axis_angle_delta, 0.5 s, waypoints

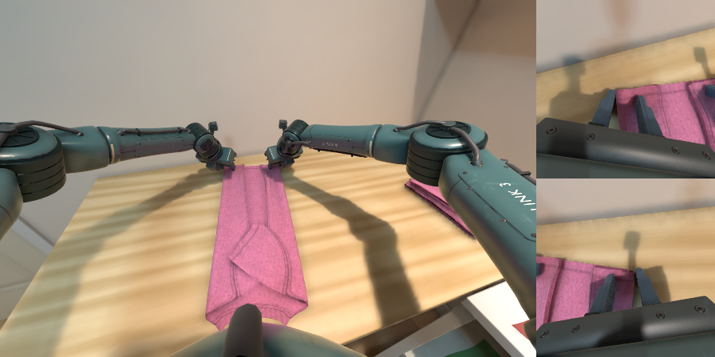R 695 -89 800, 54 19 -82, 34 -94 1, 33. L 694 86 803, 53 -21 -82, -35 -94 1, 33. Base. Camera 115 -8 1204, 78 -7 -63, -9 -100 0

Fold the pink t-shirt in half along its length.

right position: 0.0 0.0 -0.4
left position: 0.0 0.0 -0.8
base: 0.0 0.0 0.0
